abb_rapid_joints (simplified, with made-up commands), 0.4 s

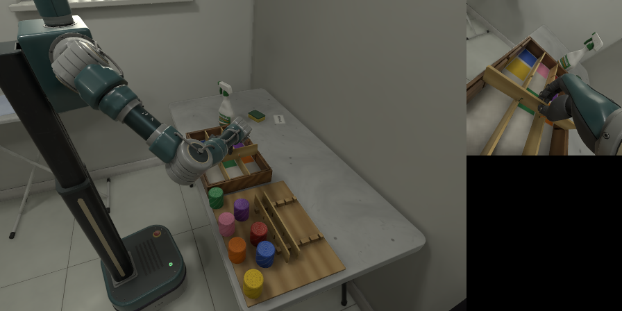R joints 34 43 -56 85 86 -49 -61, 504 -111 117, 8 6 -100, 21 98 7, 1, tips 14 38 124, 24 54 125, 6 54 125, -10 43 56, -22 41 51. Torso joints 833. Base. Camera 47 -879 815, 41 66 -63, 85 -53 0
MoveAbsJ [34.0,43.2,-56.2,85.4,86.4,-49.0,-60.9], v10, fine, tool0;
g_MoveTo 0.6;
Set_thumb [13.7,38.1,124.0];
Set_index [23.7,53.7,125.5];
Set_middle [6.2,53.8,125.3];
Set_ring [-9.8,42.9,55.9];
Set_little [-21.7,41.4,50.8];
Set_torso [832.6];
Set_base [0.0,0.0,0.0];

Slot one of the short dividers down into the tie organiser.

MoveAbsJ [34.1,42.5,-56.2,84.0,86.8,-49.2,-61.9], v20, fine, tool0;
g_MoveTo 0.0;
Set_thumb [16.6,64.1,112.0];
Set_index [20.7,40.7,119.5];
Set_middle [5.2,41.8,118.3];
Set_ring [-9.8,42.9,56.9];
Set_little [-21.0,40.6,51.2];
Set_base [0.0,0.1,0.0];
